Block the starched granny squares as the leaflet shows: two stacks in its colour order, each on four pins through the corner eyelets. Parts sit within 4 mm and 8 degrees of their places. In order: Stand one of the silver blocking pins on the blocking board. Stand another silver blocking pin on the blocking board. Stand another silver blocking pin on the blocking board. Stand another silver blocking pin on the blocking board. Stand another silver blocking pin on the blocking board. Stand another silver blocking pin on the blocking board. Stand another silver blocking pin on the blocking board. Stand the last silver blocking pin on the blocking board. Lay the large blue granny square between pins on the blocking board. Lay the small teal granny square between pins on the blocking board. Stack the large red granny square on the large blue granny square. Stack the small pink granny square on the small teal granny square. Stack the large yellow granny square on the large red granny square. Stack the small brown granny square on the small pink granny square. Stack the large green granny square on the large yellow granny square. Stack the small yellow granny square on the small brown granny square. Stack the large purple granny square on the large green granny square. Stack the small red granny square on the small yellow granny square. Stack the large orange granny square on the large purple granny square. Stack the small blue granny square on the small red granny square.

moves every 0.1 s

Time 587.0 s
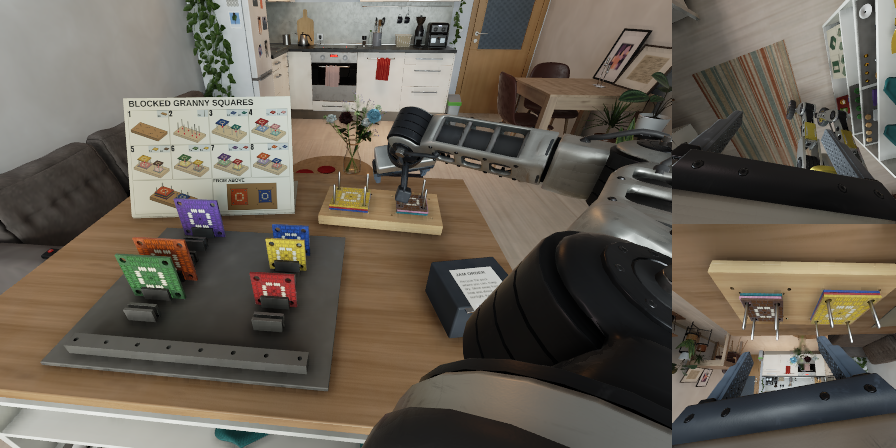C534 R536581413512569572403523494090e586543328 L403558200500600500560500580110e413532135 E447534

R445497471495470470500
R444500471494470470500
R444500471495470470500
R444501471495469470500
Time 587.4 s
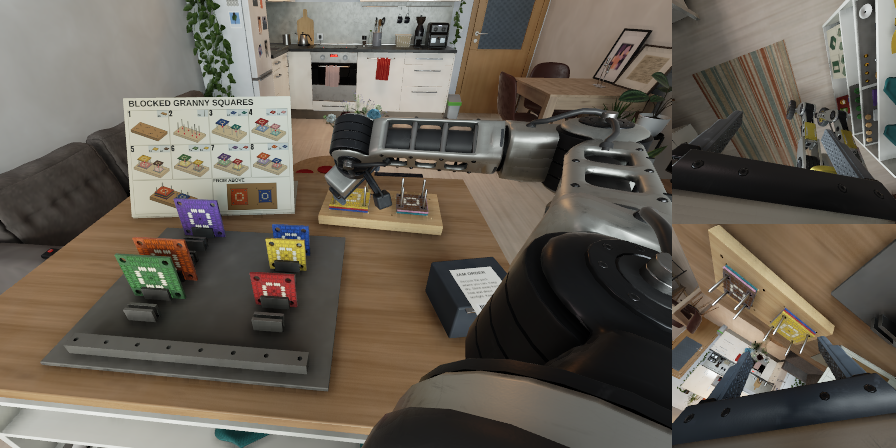C534 R511580400510569572435559452090e576539337 L403558200500600500560500580110e414532135 E447534

R444501471495469470500e460489523 Le501500500
R444500471495469470520e455484521
R445499472496470470500e451484519
R445500471496470470500
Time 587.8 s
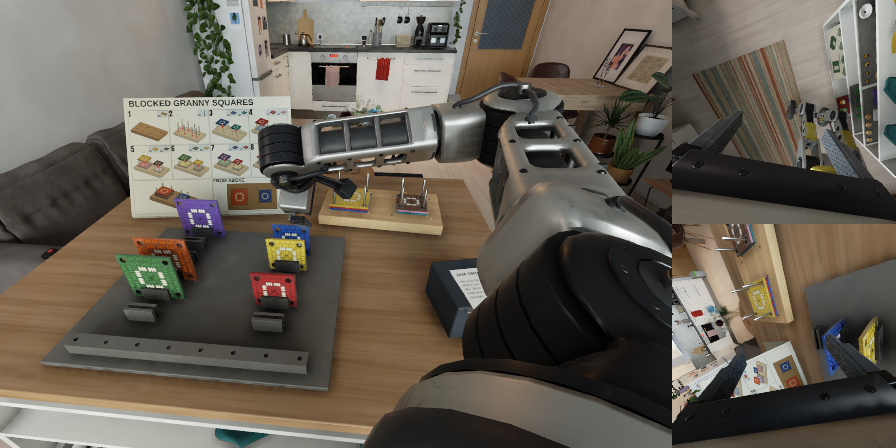C534 R487581388509569572496572431110e556533346 L403558200500600500560500580110e413532135 E447534

R444501471495469470500
R444500471495469470500
R445500471496469470500
R445501471496469470500
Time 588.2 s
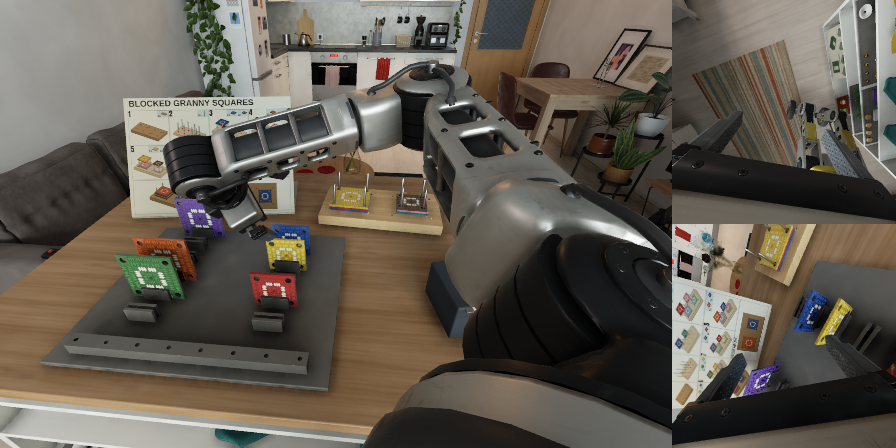C534 R465581376508570571551558437110e531528349 L403558200500600500560500580110e413532135 E447534

R445501471496469470500
R444500470496469470500
R444500470497469471500
R445500471497471473500
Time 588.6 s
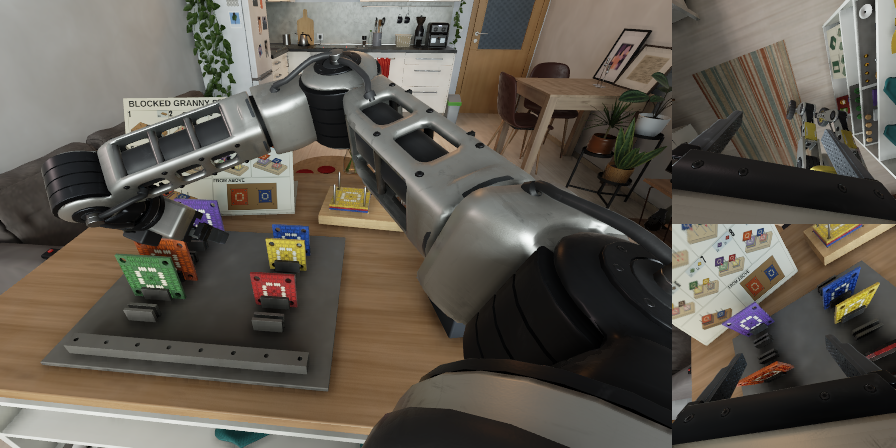C534 R441581363507571571593521469110e505524343 L403558200500600500560500580110e413532135 E447534

R449503473498479480500
R455507476499487489500
R470511485499493495500
R486512493
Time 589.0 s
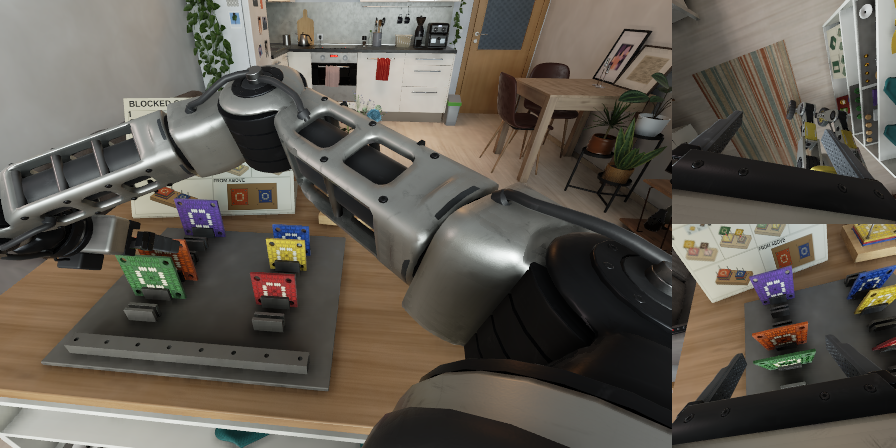C534 R422584353507571570600499491110e486527332 L403558200500600500560500580110e414532135 E447534

R496508498
hold
hold
R500500500
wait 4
